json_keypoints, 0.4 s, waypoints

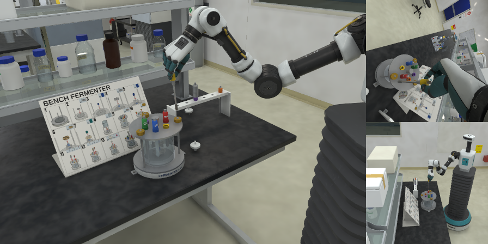R 614 -315 347, 28 -28 -92, 68 73 -1, 6, tips 15 31 124, 16 59 125, 7 44 63, -10 43 56, -22 42 51. Base. Camera 649 739 710, -5 -88 -46, -100 8 -4
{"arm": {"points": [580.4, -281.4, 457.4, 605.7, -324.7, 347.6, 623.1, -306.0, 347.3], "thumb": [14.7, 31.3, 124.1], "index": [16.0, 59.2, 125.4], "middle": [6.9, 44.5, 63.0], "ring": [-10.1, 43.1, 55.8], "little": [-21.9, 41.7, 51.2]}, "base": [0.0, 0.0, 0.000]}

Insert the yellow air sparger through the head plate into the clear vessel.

{"arm": {"points": [599.4, -234.1, 439.0, 639.3, -270.4, 331.3, 649.7, -253.3, 331.3], "thumb": [19.2, 61.4, 111.1], "index": [21.6, 29.3, 110.5], "middle": [6.9, 43.9, 63.2], "ring": [-10.4, 42.6, 55.9], "little": [-21.3, 41.0, 51.3]}}
